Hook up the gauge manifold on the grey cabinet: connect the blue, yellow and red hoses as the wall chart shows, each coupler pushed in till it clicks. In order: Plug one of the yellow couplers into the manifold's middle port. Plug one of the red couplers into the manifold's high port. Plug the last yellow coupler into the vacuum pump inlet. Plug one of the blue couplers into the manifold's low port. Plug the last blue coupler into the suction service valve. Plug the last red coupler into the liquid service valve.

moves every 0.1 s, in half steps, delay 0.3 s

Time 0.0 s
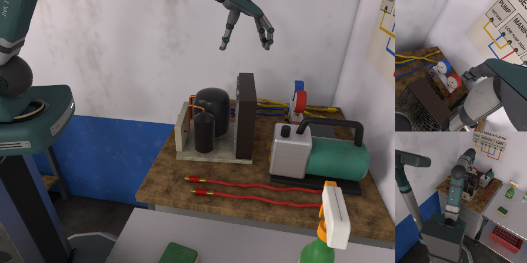C532 R530549438500600500600500510096t515488623i521606624m504606625e415484422

hold
R483502498
R459508494499498501500
R430512490
R409514486497498503500
R398516484497496503500
R395518484497496503500
R396520485497496503500
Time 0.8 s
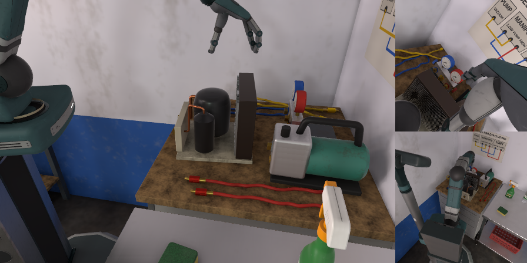C532 R517552436499600499599501511096t515488623i521606624m504606625e403480421

R395522486496496504500
R402536491496496504500
R414554499497496503500
R427574505500496503500
R438586511500496503500
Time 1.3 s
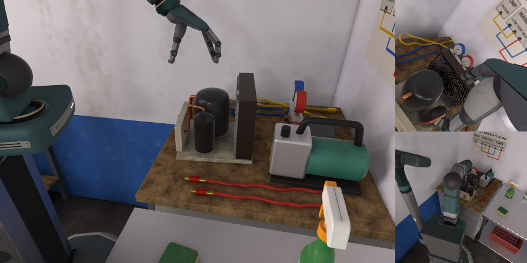C532 R490558432498600496599502514096t515488623i521606624m504606625e380475419

R454594511500496503500
R471598508499496501500
R486590506
R494572503
R499546501
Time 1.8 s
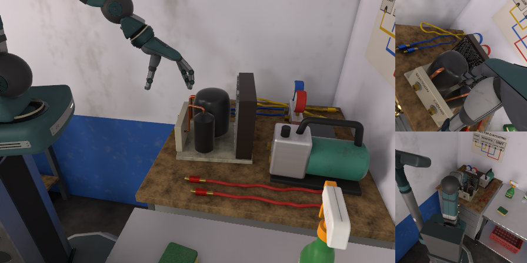C532 R476580434497600495598504518096t515488623i521606624m504606625e379475419

hold
hold
hold
R500502500500502500500
R501518501506508500500
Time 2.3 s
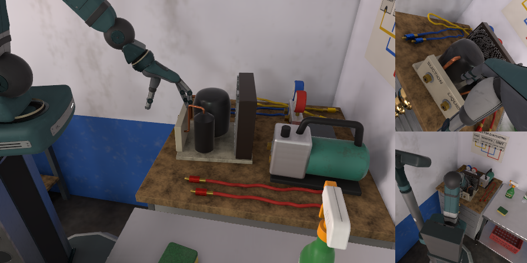C532 R475591434497600495598504518096t515488623i521606624m504606625e386476420

R504534501508514500500
R504542501507512501500
R503546500507508501500
R500546500
R500542500
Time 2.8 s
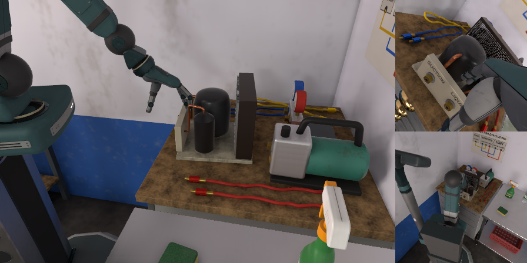C532 R476597435496600500599503512096t515488623i521606624m504606625e392477420

R500534500500500500500
R499526499
R497514500
R497506500i500497501
hold
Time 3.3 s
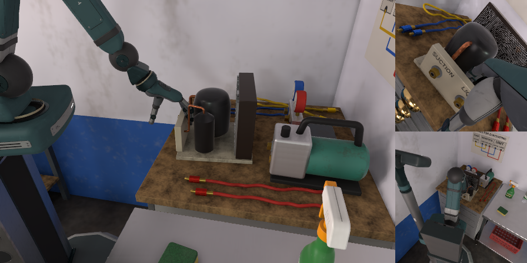C532 R476606435497600502599503510096t515488623i521608623m504606625e402479421

Ri501496502
R497502500i501496502
R493500502500500503500
R489500503499498504500i500494502
R485500505497498506500
R483498506499498507500i501493503
R482498508i502491503
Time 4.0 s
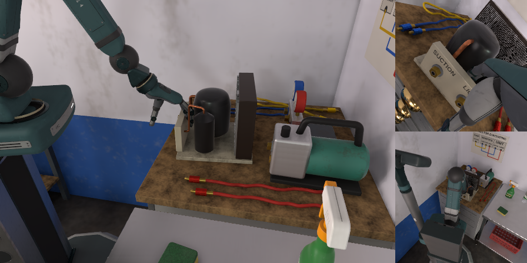C532 R476607435496600502600504509096t515488623i521609623m504606625e402479421

R480498506499496504500i502488505
R476500508497496506500i503485506
R472500509497496506500i503484506
R472500509497494506500i504482507
R468500511497494506500i504479508
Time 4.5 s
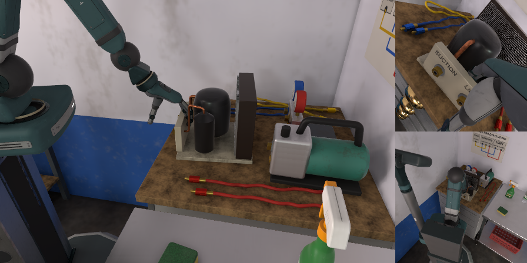C532 R475606435492600502599508509096t515488623i519613621m504606625e400479421

R466500512499494504500i505476508
R464500513497492506500i505473509
R461502513i505470510
R493498502500500497500i505467510
Ri506465511m501497500
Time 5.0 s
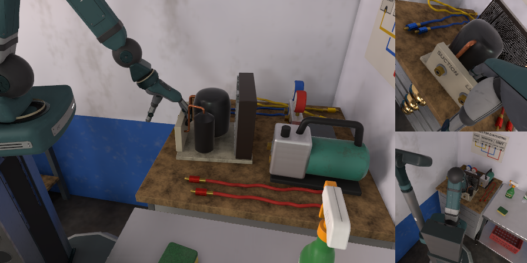C532 R474605436487599502599513509096t515488623i518617619m504607625e399478421

Ri505468508m500499500
Ri503473506
hold
R478504506
R479490505
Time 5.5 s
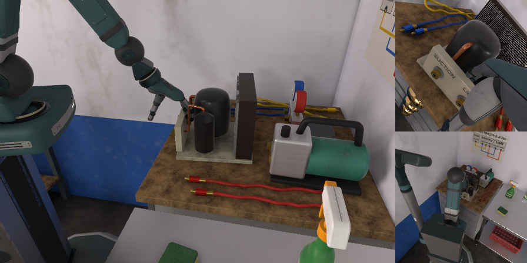C532 R476604436488599503599512508096t515488623i522605624m504606625e400478421

R482464502496494502500
R483438503497496503500i500475505
R480420506502502507500
R482416502506512508500i499482503
R496414493510522510500i499514497
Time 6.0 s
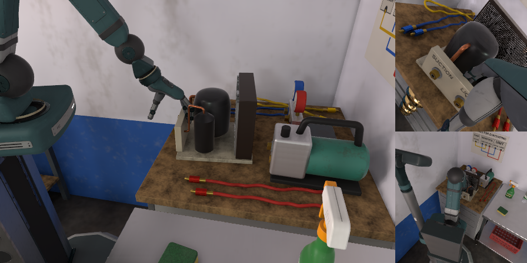C532 R476599435487599502599513509096t515488623i524602625m504606625e394477421

R498418487512530511500i498523495
R495420485512532511500i499522495
R497440486507524510500i499514496
R500470492503512506500
hold
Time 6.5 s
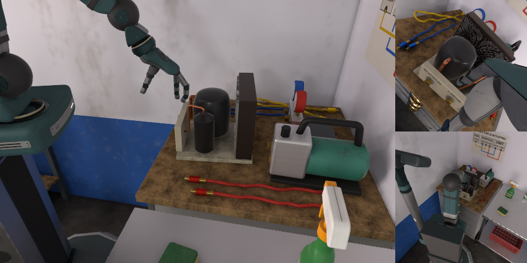C532 R472578434481597512598520492096t515488623i521595627m504606625e378475418

R500498500
hold
hold
hold
R500502500500500500500
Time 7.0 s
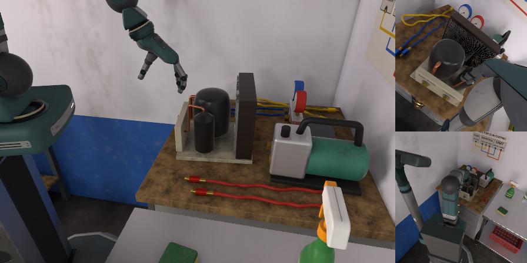C532 R472572433478596516596524485096t515488623i521603625m504606625e376475418

Ri499503499m500491500
R500500500i497503499m500470494
Ri496503499m501448474
Ri496501499m502450454
Rm502471458
hold
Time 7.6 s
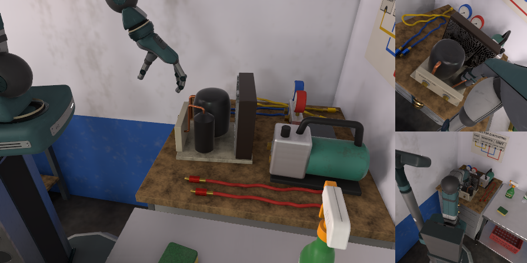C532 R472572433478596516596524485092t515488623i519605624m504584622e376475418

hold
hold
Rm500500499
hold
hold
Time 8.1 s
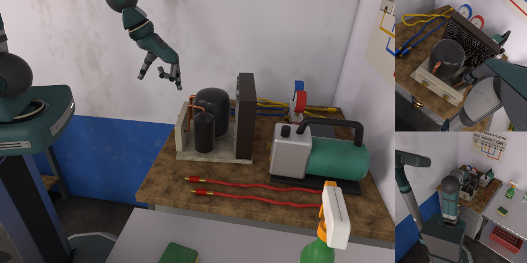C532 R472572433479596516596524485071t515488623i516602625m506544575e376475418

R505502489503508500500t500510501i500494500
R512502476504518501500t500516501i500488500
R519504463507526501500t500515501
R523506455508532500500t500512500i500489500
R524506451508536500500t500513500i500487500
R524506448508536500500t500513500i500487500
R524506445508536500500t500511500i500488500
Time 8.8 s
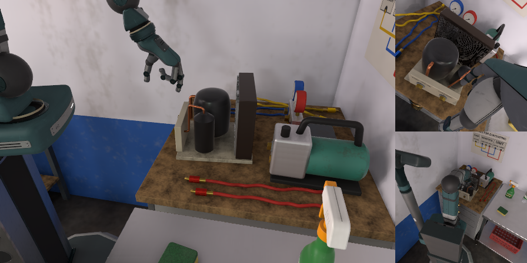C532 R475573428481596522593525473049t515503624i516590625m506544574e379475418

R525506444508534497500t500509500i500490500
R525506444508534497500t500508500i500495500
R524508445510536498500t500502500i500496500
R524506445510536498500t500503500i499498500
R524508445510534498500t500506499i500493499m500500499
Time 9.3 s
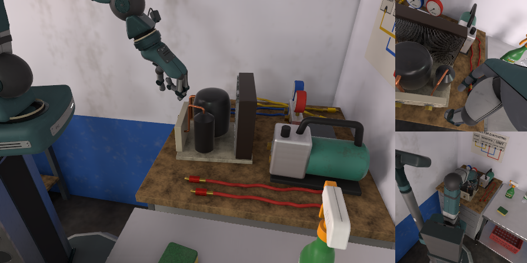C532 R481574418489593534581528449025t515519625i516573625m506544574e384475417

R525506444510534498500t500501500i500499500m500499500
R531508447510534498500t499500500i500501500m500500501
R544512456511534497500t500499500m500500501
R558516470513534498500
R570518481514534497500
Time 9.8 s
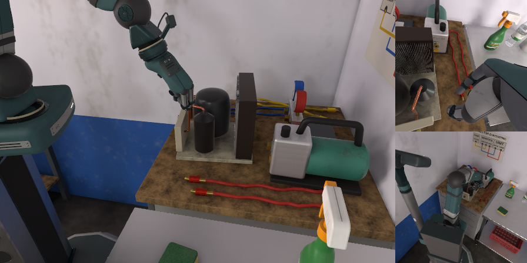C532 R489576403504589545560533427015t515525624i516567625m506543574e393477414

R579518486514534497500
R580518490516532498500
R580518490516532498500
R582520492516534498500
R578520493516534498500
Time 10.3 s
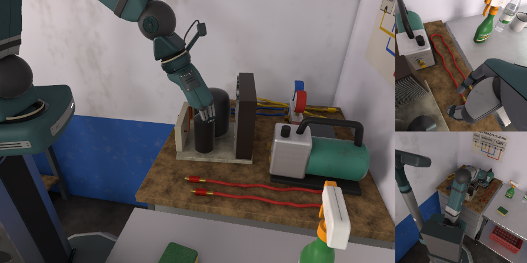C532 R507580398521583552536543417017t515525624i516569625m506543575e410482411

R566522499514534500500
R554524504516532501500
R547526508514532502500
R541530511514534502500
R542532514514534502500
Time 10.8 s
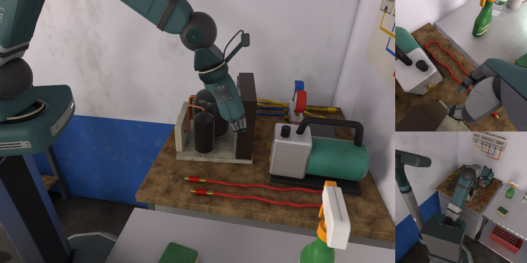C532 R527585397536576554511554417017t515525624i516569625m506543575e425492409

R539534517513530504500
R530540520509520503500
R521542522504510501500
R510528515503504500500
hold
